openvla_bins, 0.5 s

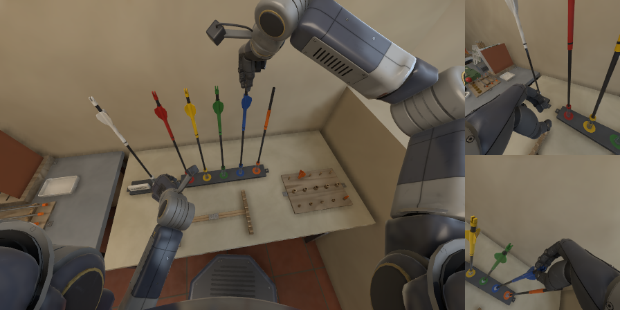R 41 -198 492, 1 55 83, -19 -82 54, 1, tips 15 37 124, 24 53 125, 6 54 125, -10 43 56, -22 42 51. L -200 106 632, 12 16 98, 88 44 -18, 22, tips 16 -28 125, 24 -66 125, 7 -65 126, -10 -40 66, -21 -39 60. Base. Camera 790, 0 -59 -81

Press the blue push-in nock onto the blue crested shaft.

128 133 135 128 128 128 0 128 124 130 128 130 129 129 131 129 128 127 129 128 128 128 128 128 128 128 128 128 61 128 128 128 128 128 128 128 128 128 128 128 128 128 128 128 128 128 128
